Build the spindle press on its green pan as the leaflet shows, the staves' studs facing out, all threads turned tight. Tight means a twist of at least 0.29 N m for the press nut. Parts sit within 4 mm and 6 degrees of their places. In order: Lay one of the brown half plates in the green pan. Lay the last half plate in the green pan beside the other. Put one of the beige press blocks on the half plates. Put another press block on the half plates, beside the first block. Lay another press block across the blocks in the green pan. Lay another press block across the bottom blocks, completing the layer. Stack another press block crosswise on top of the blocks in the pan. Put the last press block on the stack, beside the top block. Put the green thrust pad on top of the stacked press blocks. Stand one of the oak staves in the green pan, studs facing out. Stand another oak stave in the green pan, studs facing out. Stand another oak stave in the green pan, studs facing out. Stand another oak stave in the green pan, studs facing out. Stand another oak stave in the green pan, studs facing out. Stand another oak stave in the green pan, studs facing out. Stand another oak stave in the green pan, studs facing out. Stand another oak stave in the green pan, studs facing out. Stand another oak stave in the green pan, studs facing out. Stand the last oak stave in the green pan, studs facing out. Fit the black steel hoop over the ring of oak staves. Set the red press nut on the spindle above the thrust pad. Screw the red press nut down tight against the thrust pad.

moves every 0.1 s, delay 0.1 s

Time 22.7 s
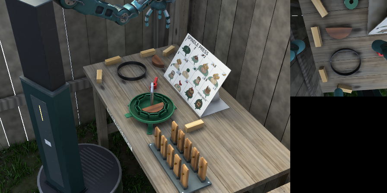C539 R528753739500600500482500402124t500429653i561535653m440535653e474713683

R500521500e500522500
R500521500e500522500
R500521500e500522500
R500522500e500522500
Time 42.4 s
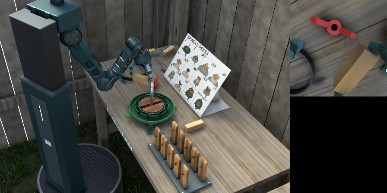C539 R508798669509600499447504415119t500426652i555532653m443533654e453793647

R531492439498520499500
R530493439498520499500
R528493440498519500500
R526494443499518501500
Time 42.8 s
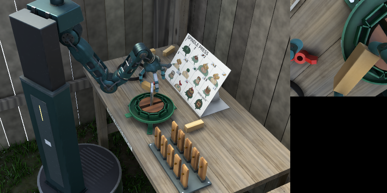C539 R521795643508600495424503435119t500426652i555532653m443533654e460790638

R520496453500515501500
R514497463501512501500
R509498475502509502500
R507499483503507503500
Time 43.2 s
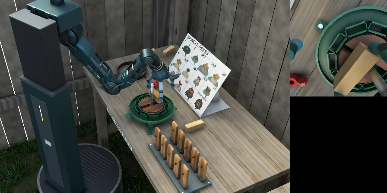C539 R529793623505600495413502452119t500426652i556532653m443533654e466785629

R504503490503505503500
R501505495503503503500
R500504499
R500501500
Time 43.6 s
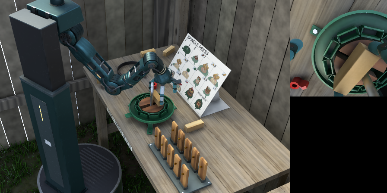C539 R530795620500600500409500458119t500426652i556532653m443533654e468783625

R500500501500500500500
R499500500
hold
R499503500
R499505500499500500500
